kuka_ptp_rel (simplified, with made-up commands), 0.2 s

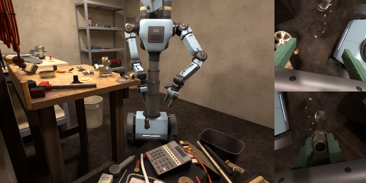R joints 10 -11 -9 76 -2 -84 91, 400 -83 692, 3 14 -99, 99 15 6, 27. L joints 37 28 -80 74 65 -48 -36, 384 101 668, 1 -36 -93, -98 -21 7, 90. Torso joints 346. Camera 1536 -90 1154, -95 -4 -32, -5 100 1

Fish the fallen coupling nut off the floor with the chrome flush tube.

R: PTP_REL {A1 0.14, A2 1.04, A3 -1.68, A4 3.68, A5 3.42, A6 -2.56, A7 -7.16}
R: GRIP(0.0)
L: PTP_REL {A1 -2.00, A2 4.27, A3 3.21, A4 3.42, A5 6.86, A6 6.03, A7 -9.25}
L: GRIP(86.5)
